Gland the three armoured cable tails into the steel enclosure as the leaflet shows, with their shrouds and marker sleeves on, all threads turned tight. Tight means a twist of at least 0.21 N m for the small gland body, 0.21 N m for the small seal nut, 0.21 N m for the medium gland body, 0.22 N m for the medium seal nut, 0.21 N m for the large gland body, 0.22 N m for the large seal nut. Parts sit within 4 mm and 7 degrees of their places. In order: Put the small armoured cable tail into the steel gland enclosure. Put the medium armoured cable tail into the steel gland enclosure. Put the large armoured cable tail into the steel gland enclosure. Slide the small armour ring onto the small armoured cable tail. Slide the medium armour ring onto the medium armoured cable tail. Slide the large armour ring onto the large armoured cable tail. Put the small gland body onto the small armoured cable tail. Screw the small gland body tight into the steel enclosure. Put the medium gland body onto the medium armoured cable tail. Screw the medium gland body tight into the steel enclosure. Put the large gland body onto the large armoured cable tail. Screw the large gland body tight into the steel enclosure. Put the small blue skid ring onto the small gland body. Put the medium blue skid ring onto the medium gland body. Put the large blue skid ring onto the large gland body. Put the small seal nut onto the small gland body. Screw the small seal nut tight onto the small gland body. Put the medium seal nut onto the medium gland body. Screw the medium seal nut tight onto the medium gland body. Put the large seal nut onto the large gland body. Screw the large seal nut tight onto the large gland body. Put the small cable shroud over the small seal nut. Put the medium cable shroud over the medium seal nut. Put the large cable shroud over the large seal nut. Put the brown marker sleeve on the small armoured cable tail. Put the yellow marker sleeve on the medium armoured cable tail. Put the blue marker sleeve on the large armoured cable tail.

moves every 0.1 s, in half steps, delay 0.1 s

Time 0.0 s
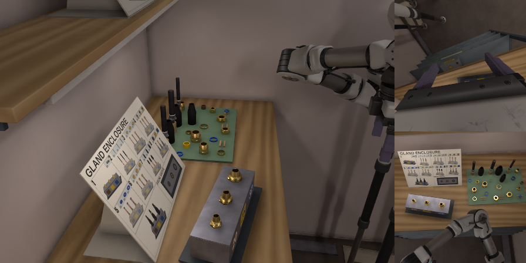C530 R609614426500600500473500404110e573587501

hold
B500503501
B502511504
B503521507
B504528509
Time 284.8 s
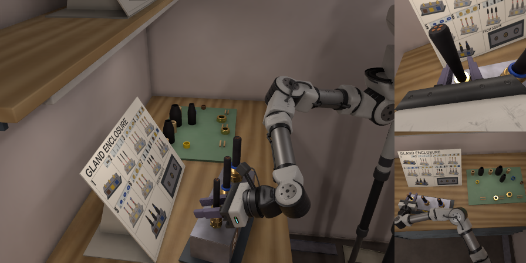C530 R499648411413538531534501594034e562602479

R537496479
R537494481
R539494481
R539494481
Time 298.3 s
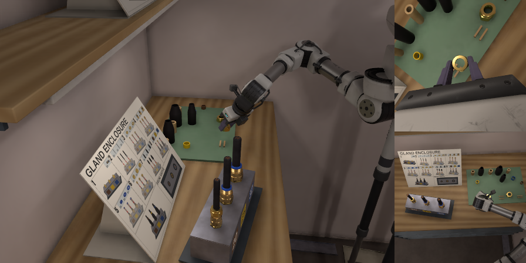C530 R525660537463582544578501563035e604601579

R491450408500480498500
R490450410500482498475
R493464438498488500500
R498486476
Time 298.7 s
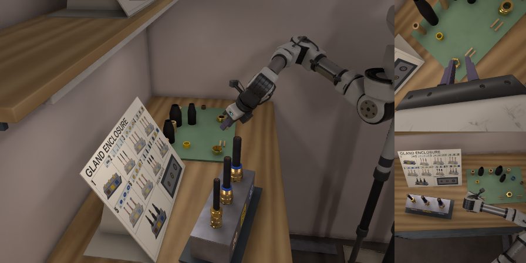C530 R523649517458582538567500574024e595596571

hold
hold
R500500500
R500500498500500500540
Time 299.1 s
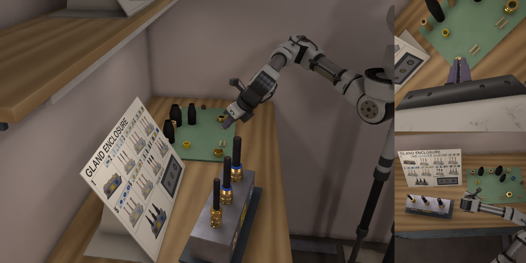C530 R523647514456582537566501575000e594595570

R500500500500500500540
R500500500500500500540
R500500500500500500540
R500500500500500500540
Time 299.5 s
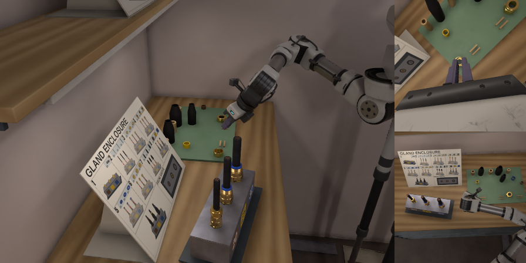C530 R523647514456582537566501575016e594595570

R500500500500500500540
R500500500500500500535
hold
hold
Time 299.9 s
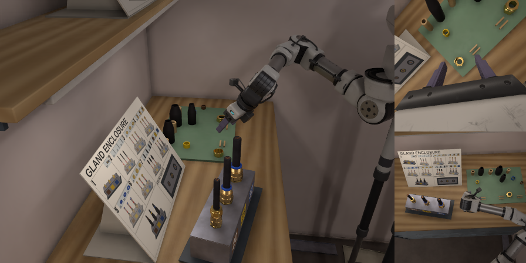C530 R523647514456582537566501575074e594595570

hold
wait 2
R496512499508504509500
R492528499517508517500
R487544496522510520500
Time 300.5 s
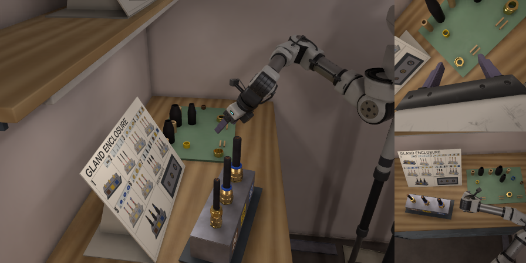C530 R523648514455580539567501575080e593595569

R483554497522512522472
R481558497522512522500
R481558497522510520500
R485548497522510518500
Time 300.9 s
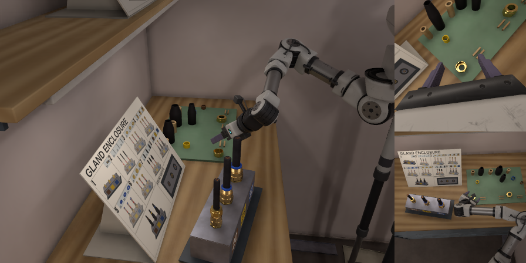C530 R519658514447565555573501569080e583597561

R491536496519508517500e459510453
R495520497510504510500e475498466
R498506500503502504500
hold
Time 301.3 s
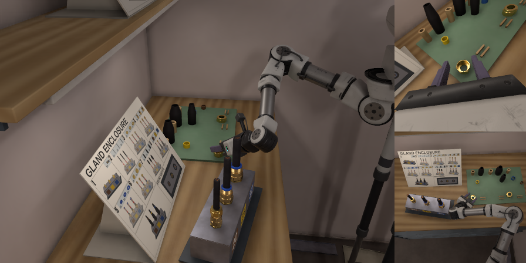C530 R517667513444551565576501565052e575600552

R500500500500500500500
hold
hold
hold
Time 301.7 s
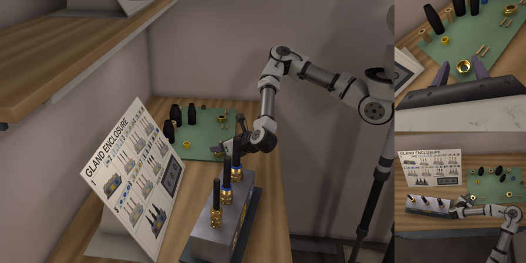C530 R517667513444550566577501564052e575600552

R500520502
R500538502
R500534500
R498520500
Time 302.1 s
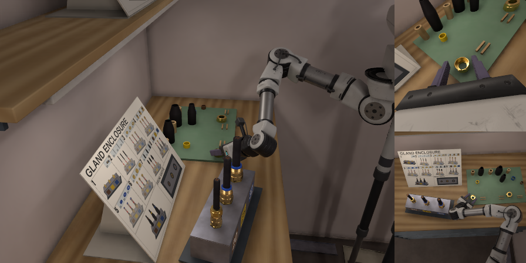C530 R517672513444551566577501564052e574602552

hold
hold
R500500498500500500460
R502500500500500500460
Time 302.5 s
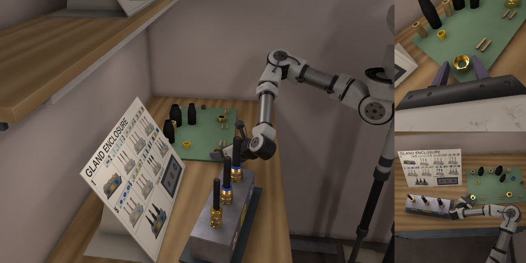C530 R517673513444551566577501564052e573604551

R502500500500500500460
R500500500
R498500500500500500460
R500500500500500498490
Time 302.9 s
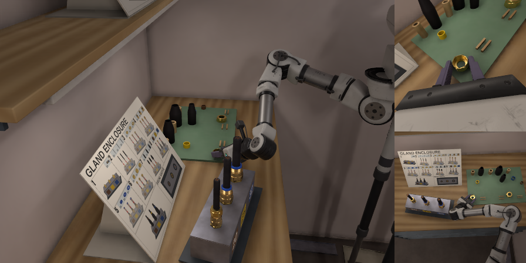C530 R517673513444550566577501564038e573604551

R500500500500500498490
R500500500500500500490
hold
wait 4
R500488500493500493500
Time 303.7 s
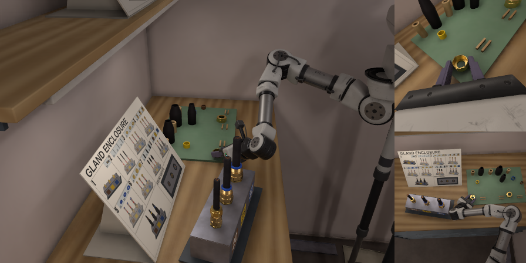C530 R517673513444551566577501564038e573604551

R498478500483500487500
R498480502478498482500
R498490502476496478500
R498494502473494476500
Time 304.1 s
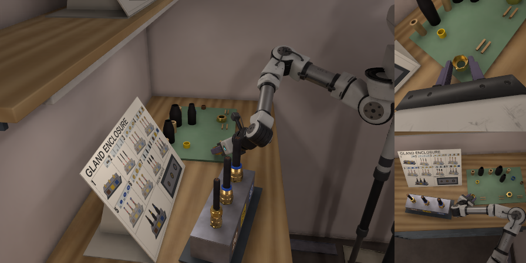C530 R517670513450564558576500565038e577601556

R498496502473494476500
R498496502474496478500
R500496500474496478500
R500496500473494476500
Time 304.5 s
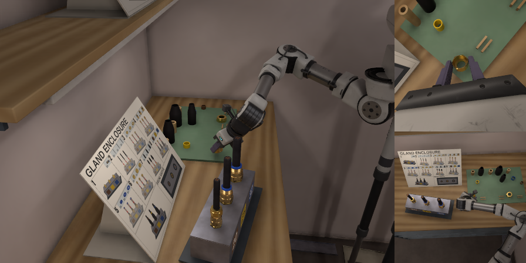C530 R516669514461582542574500568038e584602564

R498496500473494476500
R498496500475496476500
R500496500475496476500
R500500500475494476500
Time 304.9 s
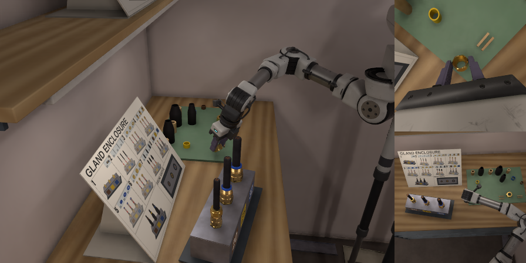C530 R516668514475594524571500571038e587605568

R498504500475494476500
R498504500477496474500
R500504500477496474500
R500506500477494474500
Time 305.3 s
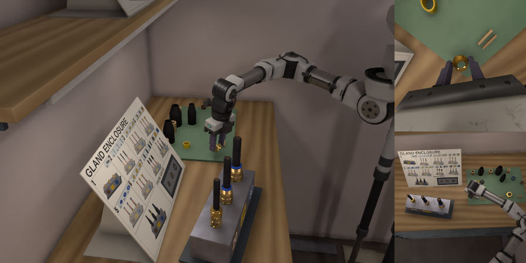C530 R516668514493600506568500573038e587611569

R500506500477494476500
R500506500477496476500
R500506500477496474500
R500506500477496474500
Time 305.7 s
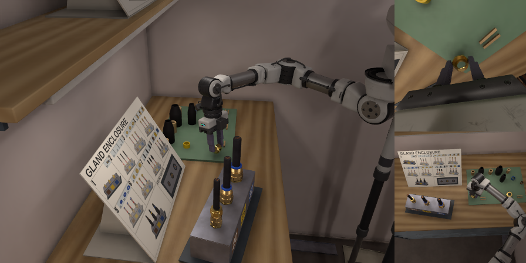C530 R516669514513599489565500576038e585616568

R500506500479496473500
R500508500479496473500
R502508498479496475500e475516476
R502510500484496481500e480504481
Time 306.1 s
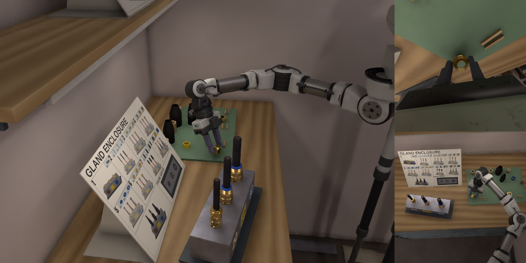C530 R516671514532591473563501578038e580622564

R500510502492498489500e488498488
Re493498495
R500504500
hold
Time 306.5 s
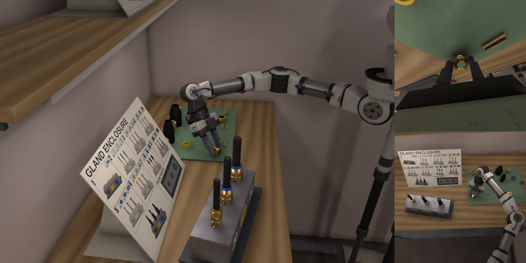C530 R516672514539587469561500579038e578622561

hold
hold
R500504500500500498514
hold
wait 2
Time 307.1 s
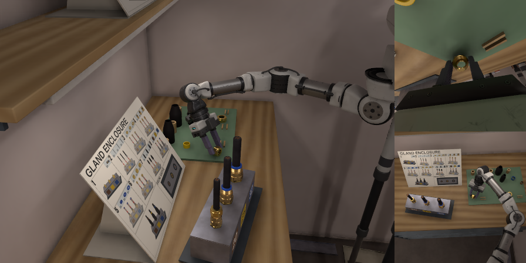C530 R516672514540586469561500579042e578623560

hold
hold
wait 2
R500482500
R500462500500500502500e502464502
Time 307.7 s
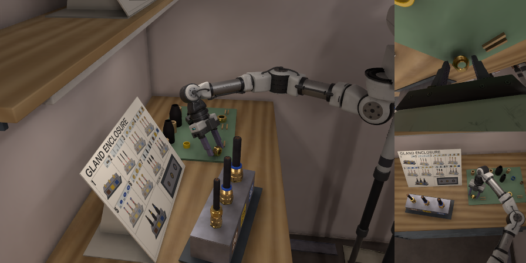C530 R516673514540586469561500579052e578623560

R500452500499494506500e502450502
R500452500498484513500e509454504
R500462500498472521500
R500472500499460527500
